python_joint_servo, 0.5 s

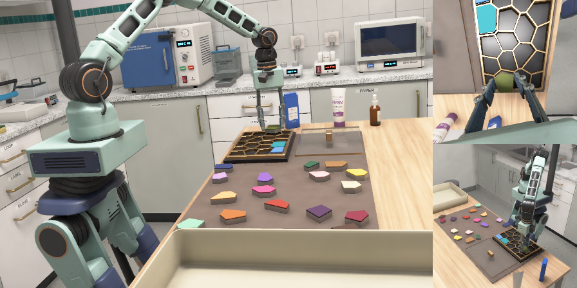R joints -57 48 -19 81 17 54 110, 440 417 73, 0 1 -100, -97 -24 -1, 50. Torso joints 417. Base. Camera 683 -1064 447, -28 92 -27, 96 25 -12
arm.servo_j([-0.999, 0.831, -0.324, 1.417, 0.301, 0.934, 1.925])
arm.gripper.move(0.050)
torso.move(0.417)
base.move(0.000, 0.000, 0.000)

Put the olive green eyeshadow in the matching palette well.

arm.servo_j([-0.995, 0.855, -0.317, 1.419, 0.307, 0.909, 1.920])
arm.gripper.move(0.065)
